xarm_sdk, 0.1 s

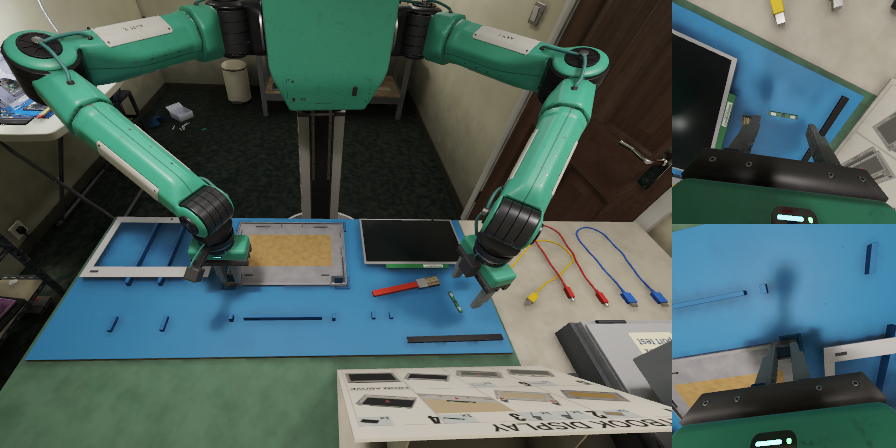R 580 -268 48, 0 0 -100, -9 -100 0, 19. L 675 253 73, 0 0 -100, 99 14 0, 68. Base. Camera 989 -106 640, -68 12 -72, 13 99 5
right.set_servo_cartesian([579.6, -267.8, 48.4, -179.9, 0.2, -5.2])
right.set_gripper_position(146)
left.set_servo_cartesian([675.4, 253.1, 73.4, -179.7, 0.0, 98.2])
left.set_gripper_position(523)
base.move(0.0, 0.0, 0.0)

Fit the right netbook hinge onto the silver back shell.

right.set_servo_cartesian([579.2, -267.4, 43.0, -180.3, 0.5, -5.2])
right.set_gripper_position(2)
left.set_servo_cartesian([675.6, 253.0, 73.3, -179.7, 0.0, 98.2])
base.move(0.0, -0.1, 0.0)
